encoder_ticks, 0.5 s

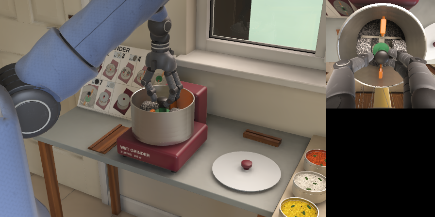R joints 9 129 -36 120 -51 22 -101, 413 -726 211, -1 0 -100, -84 -54 1, 38, tips 0 -31 176, 15 29 178, -15 29 178. Torso joints 599. Base. Camera -814 -158 867, 81 -38 -46, -43 -90 -2
2151,3520,1639,3416,1470,2299,904,38,0,-31,176,15,29,178,-15,29,178,599,0,0,2048

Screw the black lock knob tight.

2103,3571,1621,3425,1556,2312,294,28,0,-26,176,15,24,178,-15,24,178,597,0,0,2048
